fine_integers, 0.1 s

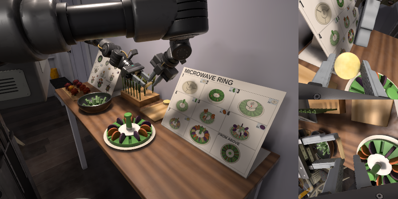R 530 -14 228, -27 58 -77, 34 -69 -64, 20. L 522 37 209, 39 -81 -44, -90 -44 1, 45. Base. Camera 206 -695 497, 37 83 -43, 91 -42 -4
53019,-1364,22810,-23891,-5574,1801,1964,52156,3692,20864,19296,-11976,11984,4527,0,0,0

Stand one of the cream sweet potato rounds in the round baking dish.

52759,251,21930,-23230,-5118,2106,1964,51777,2633,21095,18748,-11937,12308,4385,-3,2,-3
